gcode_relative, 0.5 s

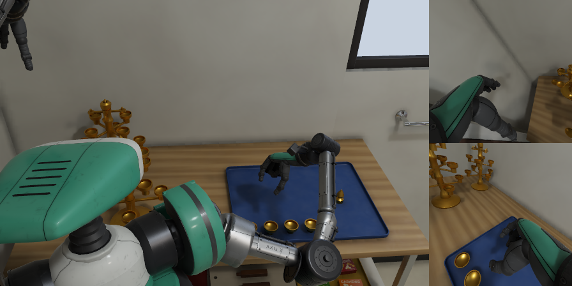R 221 -568 135, 0 40 -92, 100 1 0, 36, tips 15 12 124, 15 82 125, 6 44 74, -10 41 66, -21 39 59. L 477 -4 587, 11 3 -99, -95 -28 -12, 96, tips 15 12 123, 21 -106 124, 4 -106 125, -13 -107 122, -28 -104 102. Base. Camera -484 89 967, 68 -44 -58, -54 -84 1

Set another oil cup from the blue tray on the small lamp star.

T1 G91 G1 X-94.2 Y-58.4 Z-41.6 A0.3 B0.0 C10.1 S36.4
